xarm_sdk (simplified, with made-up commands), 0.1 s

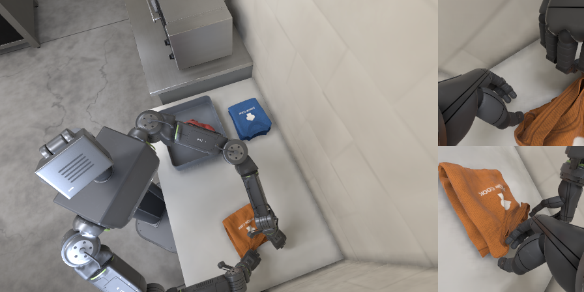R 561 -51 50, 5 -7 -100, 28 96 -5, 25, tips 13 21 105, 18 58 106, 3 58 105, -11 59 102, -23 60 92. L 634 60 54, -6 7 -100, -90 44 8, 25, tips 13 -21 104, 17 -58 105, 3 -58 106, -11 -58 102, -23 -60 92. Base. Camera 488 -47 1208, -20 34 -92, 92 40 -5
right.set_servo_cartesian([561.0, -50.9, 50.2, -176.9, 3.9, 164.2])
right.set_gripper_position(265)
right.move_thumb(12.8, 20.6, 104.6)
right.move_index(17.6, 58.4, 105.7)
right.move_middle(3.4, 58.2, 105.2)
right.move_ring(-10.7, 58.5, 102.0)
right.move_little(-23.5, 60.3, 91.6)
left.set_servo_cartesian([633.8, 60.5, 53.9, 175.3, 2.0, -116.1])
left.set_gripper_position(261)
left.move_thumb(13.0, -20.8, 104.4)
left.move_index(17.4, -57.8, 105.2)
left.move_middle(3.1, -58.3, 105.6)
left.move_ring(-10.6, -58.1, 102.4)
left.move_little(-22.8, -59.7, 92.1)
base.move(0.0, 0.0, 0.0)

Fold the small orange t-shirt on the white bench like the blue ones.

right.set_servo_cartesian([561.4, -51.4, 81.3, -177.5, 3.1, 164.7])
right.set_gripper_position(264)
right.move_thumb(12.8, 20.7, 104.6)
right.move_middle(3.4, 58.1, 105.2)
right.move_ring(-10.3, 58.8, 102.0)
right.move_little(-23.6, 60.5, 91.6)
left.set_servo_cartesian([635.0, 59.3, 84.9, 177.0, 1.1, -116.0])
left.set_gripper_position(263)
left.move_thumb(13.3, -20.0, 104.5)
left.move_index(17.9, -58.4, 104.7)
left.move_middle(3.1, -58.5, 105.7)
left.move_ring(-10.9, -58.3, 102.4)
left.move_little(-22.8, -59.8, 92.2)
